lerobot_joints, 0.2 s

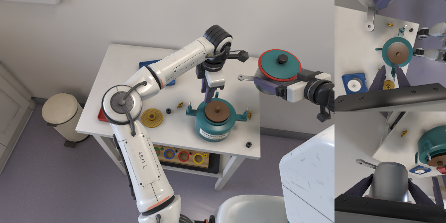R joints 129 33 -126 115 -126 35 -99, 585 -50 233, 73 38 -57, -46 89 1, 114. L joints 114 31 -106 82 -69 90 -26, 518 172 187, 0 1 -100, -96 -27 0, 34. Torso joints 354. Base. Camera 49 233 890, 48 9 -87, 10 -99 -5
{"right_j1.pos": 129.3, "right_j2.pos": 32.8, "right_j3.pos": -126.5, "right_j4.pos": 114.6, "right_j5.pos": -125.5, "right_j6.pos": 35.4, "right_j7.pos": -98.8, "right_grip.pos": 89, "left_j1.pos": 114.4, "left_j2.pos": 30.5, "left_j3.pos": -106.0, "left_j4.pos": 81.9, "left_j5.pos": -69.3, "left_j6.pos": 90.4, "left_j7.pos": -26.1, "left_grip.pos": 26, "t1.pos": 353.9, "forward.pos": 0.0, "left.pos": 0.0, "turn_left.pos": 0.0}

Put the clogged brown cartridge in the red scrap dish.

{"right_j1.pos": 129.4, "right_j2.pos": 32.9, "right_j3.pos": -126.3, "right_j4.pos": 114.9, "right_j5.pos": -125.6, "right_j6.pos": 35.5, "right_j7.pos": -98.7, "right_grip.pos": 82, "left_j1.pos": 114.4, "left_j2.pos": 28.5, "left_j3.pos": -105.7, "left_j4.pos": 87.0, "left_j5.pos": -68.6, "left_j6.pos": 87.7, "left_j7.pos": -19.8, "left_grip.pos": 26, "t1.pos": 353.7, "forward.pos": -0.1, "left.pos": 0.0, "turn_left.pos": 0.0}
